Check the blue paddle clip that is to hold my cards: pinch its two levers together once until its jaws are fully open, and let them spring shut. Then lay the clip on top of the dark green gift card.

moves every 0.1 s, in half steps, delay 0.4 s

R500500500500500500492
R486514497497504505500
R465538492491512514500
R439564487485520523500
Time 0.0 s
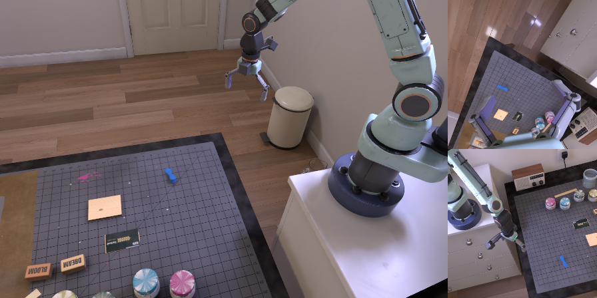C545 R525631427500600500588500453092e561531398

R424582483479526528500
R414592479477528530500
R413596479475530531500
R413598479475530529500
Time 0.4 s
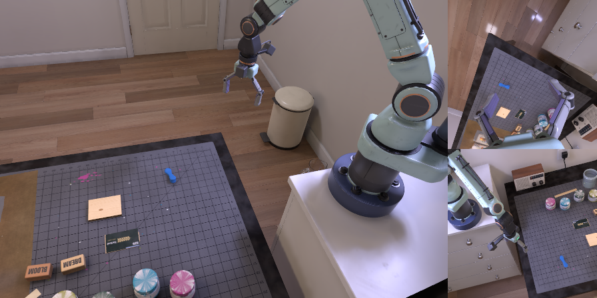C545 R520637426493600496585504447084e559535402

R414598481473528529500
R414598481474526527500
R414600481472524527500
R416600480472524525500e485638542
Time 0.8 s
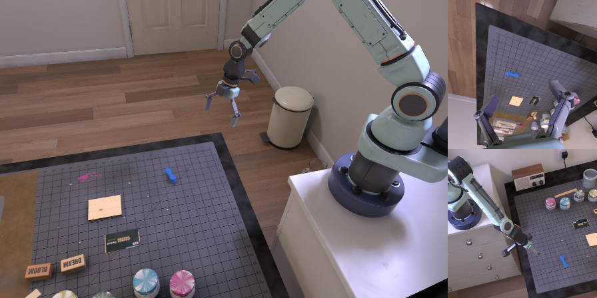C545 R505654423474595484573509432084e551550412

R420602482473522523500
R426598484475518519500
R434592485480514516500
R445582488485510511500
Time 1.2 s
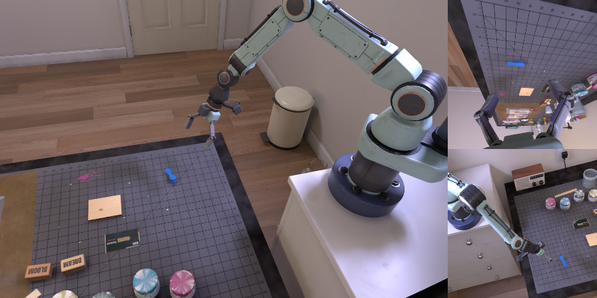C545 R490672419456586474561507421084e547572420

R457572491490508508500
R469562493
R479550495
R488536497
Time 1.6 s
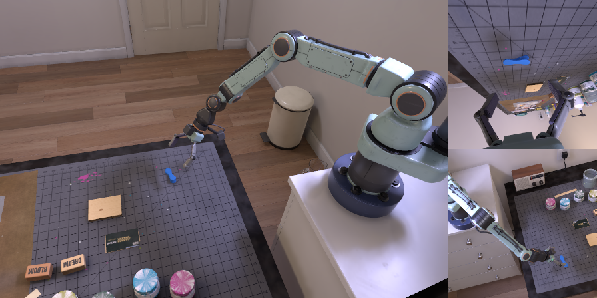C545 R478688416445577467552501415084e546597421

hold
hold
hold
R500502500
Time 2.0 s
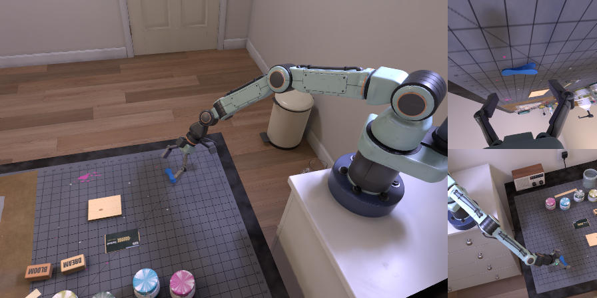C545 R473698415443575467551500414084e547613416

R502514500
R502528498
R500532498
R500528498
R500516500
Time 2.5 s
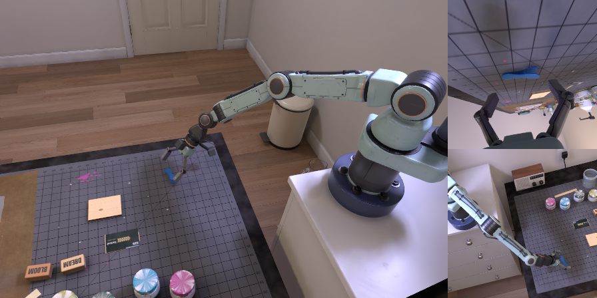C545 R473699415443576467550500414084e547615415

R502508500
hold
hold
hold
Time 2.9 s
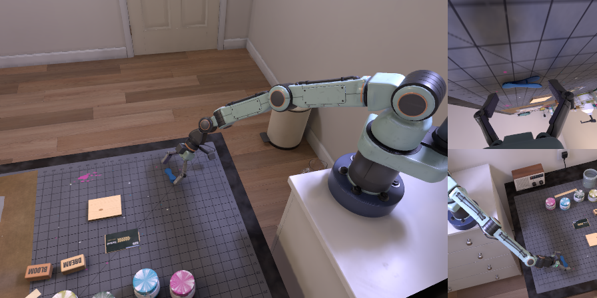C545 R473703415443576467551500414084e549622412

R500500500500500500476
hold
hold
hold
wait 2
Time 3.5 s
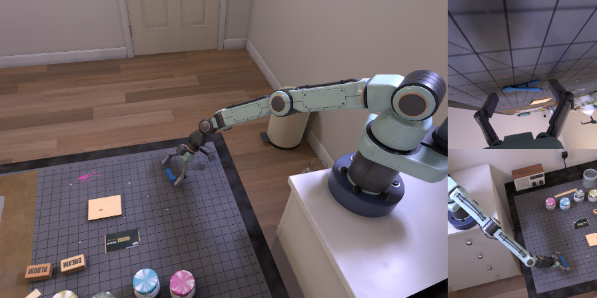C545 R474704415443576467551500414084e549624411

R499492494505494503500
R503472488514486509494
R506454483525476516500
R513452476544460524500
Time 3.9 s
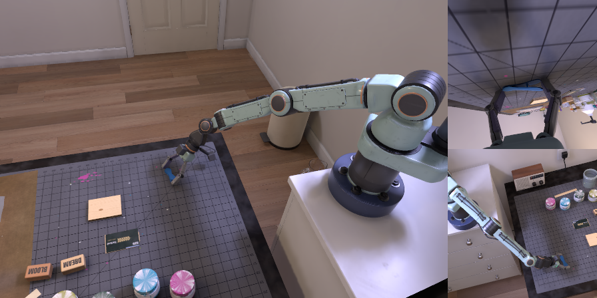C545 R474704415443576467551500414064e549623411

R517460469563444530500e448400476
R518472463578432536500
R516480463583428534500
R514488462585428533500
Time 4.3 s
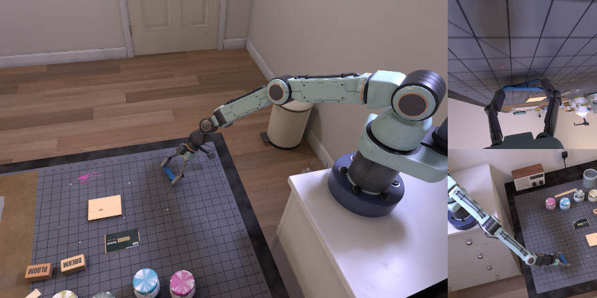C545 R474700413442575468556509418064e546614414

R514492462588430529500
R514496462589430526500
R516498463589430522500
R514504462592430518500
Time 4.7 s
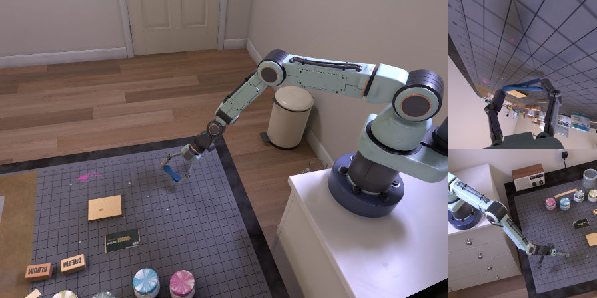C545 R477694407437574479576555465064e535596405

R514508462593432516500e483508402
R514512462591434514500e491516402
R516516465588438509500e498522407
R514520466581444505500
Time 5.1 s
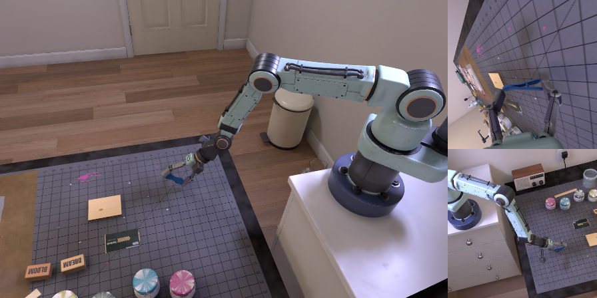C545 R480693400432572490567567532064e529594388

R513526470573452504500
R510530474561462503500
R509536477547470500500
R507536485529482500500
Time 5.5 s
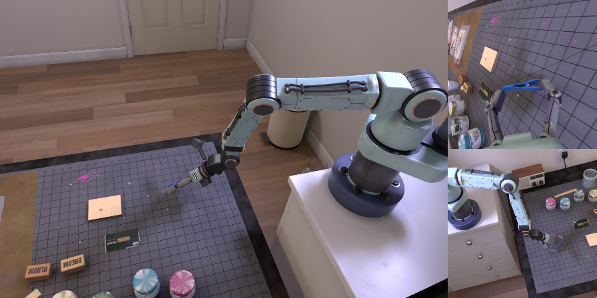C545 R482695394428569500541543580064e528596375

R506532493515490499500
R503520497
hold
hold
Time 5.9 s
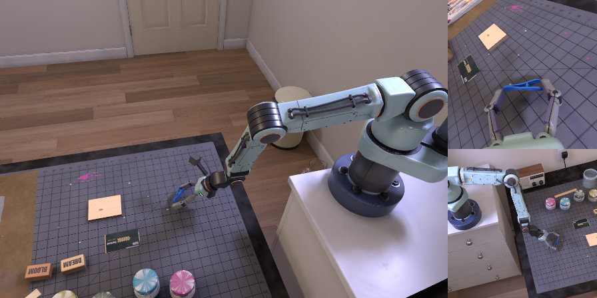C545 R484700389425566508517507598064e530603364

R500502500498502500528
hold
hold
R500502500500500500500
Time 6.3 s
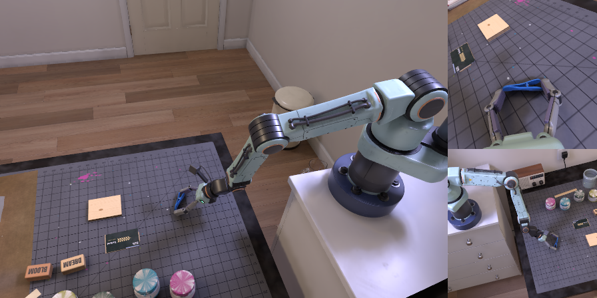C545 R485704388425565509512500599064e531607362

hold
hold
hold
R500492502489510494500e493478513
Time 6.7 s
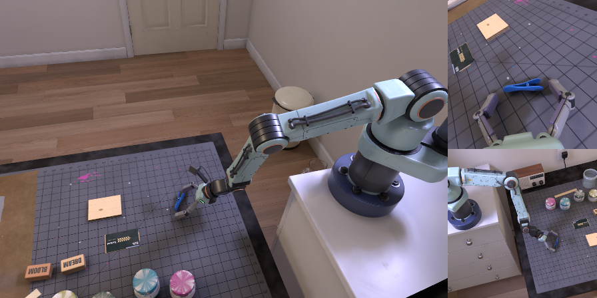C545 R485704388425566510513500599092e531607362

R499480506470526485500
R499474512451548473500
R499478514438564464500
R500488516435576459500
R499492514438584458500
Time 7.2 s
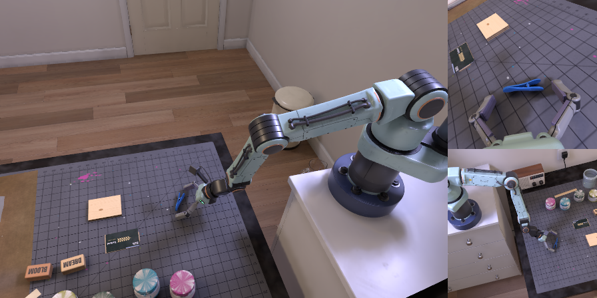C545 R485704388427567510516503599092e530604364

R500496516446590455500e501470572
R500498516453592455500
R500500516462590457500
R501502515470584459500
